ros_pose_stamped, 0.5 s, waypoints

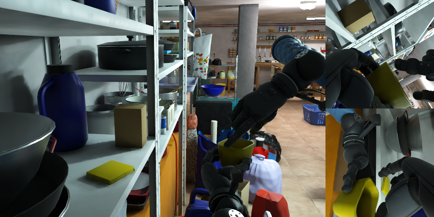R 463 -74 109, 46 -34 -82, 64 76 4, 71, tips 17 -12 122, 29 106 124, 6 44 74, -13 41 66. L 477 -70 49, -57 -81 17, -82 58 0, 57, tips 17 -11 124, 27 -85 125, 6 -84 125, -14 -43 56. Camera 542 595 321, 16 -96 -22, -99 -16 -1
right_pose: {position: {x: 0.4628, y: -0.0735, z: 0.1095}, orientation: {x: 0.333, y: 0.893, z: -0.085, w: 0.290}}
right_gripper: {position: 0.0707}
right_thumb: {thumb_x: 0.0168, thumb_y: -0.0125, thumb_z: 0.1220}
right_index: {index_x: 0.0290, index_y: 0.1055, index_z: 0.1235}
right_middle: {middle_x: 0.0056, middle_y: 0.0440, middle_z: 0.0745}
right_ring: {ring_x: -0.0131, ring_y: 0.0405, ring_z: 0.0664}
left_pose: {position: {x: 0.4772, y: -0.0702, z: 0.0494}, orientation: {x: 0.297, y: -0.571, z: 0.353, w: 0.679}}
left_gripper: {position: 0.0568}
left_thumb: {thumb_x: 0.0168, thumb_y: -0.0112, thumb_z: 0.1236}
left_index: {index_x: 0.0271, index_y: -0.0854, index_z: 0.1249}
left_middle: {middle_x: 0.0056, middle_y: -0.0836, middle_z: 0.1246}
left_ring: {ring_x: -0.0136, ring_y: -0.0431, ring_z: 0.0559}

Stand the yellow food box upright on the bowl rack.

right_pose: {position: {x: 0.4726, y: -0.0805, z: 0.0809}, orientation: {x: 0.333, y: 0.893, z: -0.084, w: 0.291}}
right_gripper: {position: 0.0704}
right_thumb: {thumb_x: 0.0167, thumb_y: -0.0126, thumb_z: 0.1222}
right_index: {index_x: 0.0286, index_y: 0.1054, index_z: 0.1235}
right_middle: {middle_x: 0.0056, middle_y: 0.0440, middle_z: 0.0746}
right_ring: {ring_x: -0.0133, ring_y: 0.0405, ring_z: 0.0665}
left_pose: {position: {x: 0.4778, y: -0.0706, z: 0.0492}, orientation: {x: 0.297, y: -0.571, z: 0.352, w: 0.680}}
left_gripper: {position: 0.0419}
left_thumb: {thumb_x: 0.0212, thumb_y: -0.0472, thumb_z: 0.1156}
left_index: {index_x: 0.0251, index_y: -0.0649, index_z: 0.1228}
left_middle: {middle_x: 0.0056, middle_y: -0.0674, middle_z: 0.1214}
left_ring: {ring_x: -0.0135, ring_y: -0.0432, ring_z: 0.0558}
